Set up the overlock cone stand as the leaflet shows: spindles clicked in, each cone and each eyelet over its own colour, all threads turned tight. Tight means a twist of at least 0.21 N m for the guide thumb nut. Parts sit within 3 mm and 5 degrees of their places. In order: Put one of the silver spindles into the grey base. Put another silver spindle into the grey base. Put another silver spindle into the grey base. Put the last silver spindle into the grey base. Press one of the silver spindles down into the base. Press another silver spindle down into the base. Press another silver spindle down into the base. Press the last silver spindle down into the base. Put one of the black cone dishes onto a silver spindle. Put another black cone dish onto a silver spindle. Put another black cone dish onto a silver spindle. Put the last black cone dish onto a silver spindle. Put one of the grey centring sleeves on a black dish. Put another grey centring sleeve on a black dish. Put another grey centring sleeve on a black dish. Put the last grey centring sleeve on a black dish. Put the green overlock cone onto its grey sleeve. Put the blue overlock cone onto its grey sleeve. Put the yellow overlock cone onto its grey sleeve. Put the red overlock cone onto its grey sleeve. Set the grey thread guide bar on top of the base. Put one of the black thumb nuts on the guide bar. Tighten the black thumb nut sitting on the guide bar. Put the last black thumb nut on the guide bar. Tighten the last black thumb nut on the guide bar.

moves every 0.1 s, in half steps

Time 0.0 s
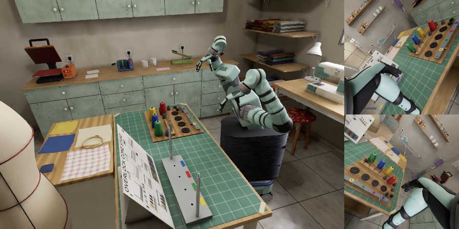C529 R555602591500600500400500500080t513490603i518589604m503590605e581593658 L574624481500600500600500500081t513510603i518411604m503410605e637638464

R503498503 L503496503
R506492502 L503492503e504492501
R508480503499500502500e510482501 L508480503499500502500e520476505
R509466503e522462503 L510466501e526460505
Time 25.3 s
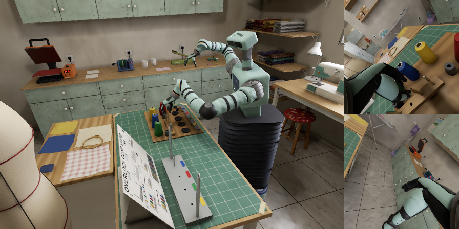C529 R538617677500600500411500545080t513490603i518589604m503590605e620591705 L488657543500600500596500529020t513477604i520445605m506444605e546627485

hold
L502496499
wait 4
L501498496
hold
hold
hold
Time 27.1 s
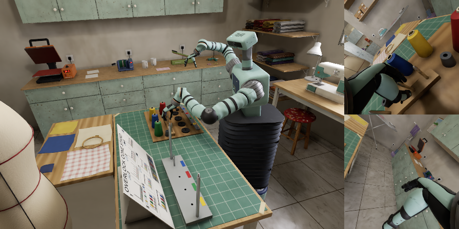C529 R538617677500600500411500545080t513490603i518589604m503590605e620591705 L488670543499600500596501529020t513477604i520445605m506444605e548634484

hold
Lt500498500i500502500m500503500
Lt500496500i500504500m500505500
Lm500505500
Lt500496500i500504500m500505500
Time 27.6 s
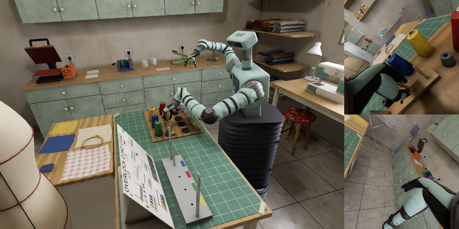C529 R538617677500600500411500545080t513490603i518589604m503590605e620591705 L488670543499600500596501529012t513473604i520448605m506449605e548634484

Lt500496500i500504500m500505500
L502498499i500504500m500505500
Lt500496500i500504500m500505500
Lt500496500i500504500m500505500
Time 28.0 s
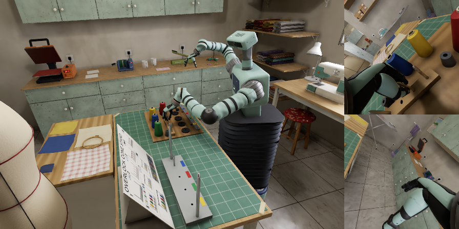C529 R538617677500600500411500545080t513490603i518589604m503590605e620591705 L488670543499600500596501529003t513470604i520453605m506455606e548634484

Lt500496500i500505500
Lt500499500i500502500m500501499
Lt500496499i500501499m499502499
Lt500496498
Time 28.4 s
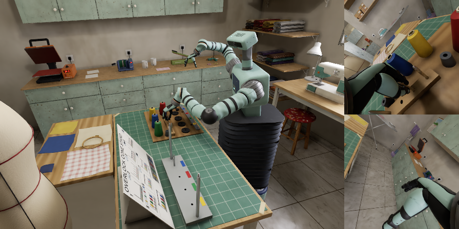C529 R538617677500600500411500545080t513490603i518589604m503590605e620591705 L488670543499600500596501529001t513469605i520454605m505457605e548634484

Lt500494498i499503499m500503499
hold
hold
L502482499
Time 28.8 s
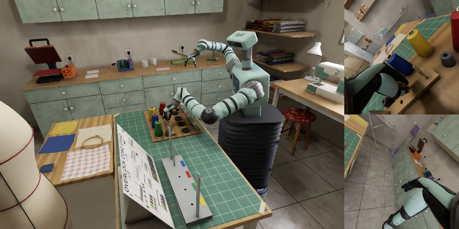C529 R538617677500600500411500545080t513490603i518589604m503590605e620591705 L488670543499600500596501529000t513468604i520454606m506458605e548634484

L502468499
L504462495
L508462488
L519462470
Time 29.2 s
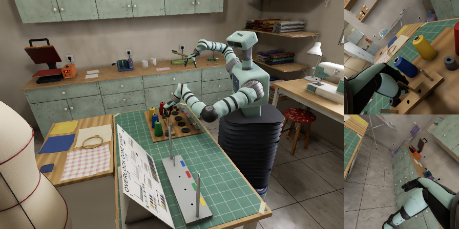C529 R538617677500600500411500545080t513490603i518589604m503590605e620591705 L489662541499600500596501529000t513468604i520454606m506458605e547631483

L533468447
L543476425501500498500
L551482413
L554490410t501496499i499505498m499500500
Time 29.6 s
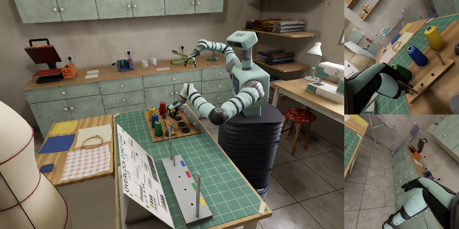C529 R538617677500600500411500545080t513490603i518589604m503590605e620591705 L497658527499600500596501528000t513468604i520454606m506458605e556627469

L555492408
L555494408
L554496410
L553498407
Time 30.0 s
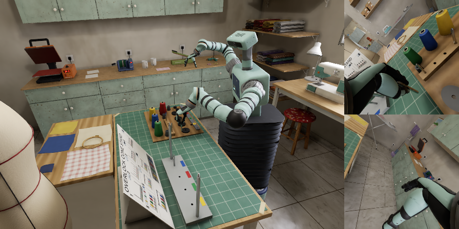C529 R538617677500600500411500545080t513490603i518589604m503590605e620591705 L511657505499600500596501528000t513468604i520455605m505458605e573621452

L551500407
L549498406
L543498404
L538498403
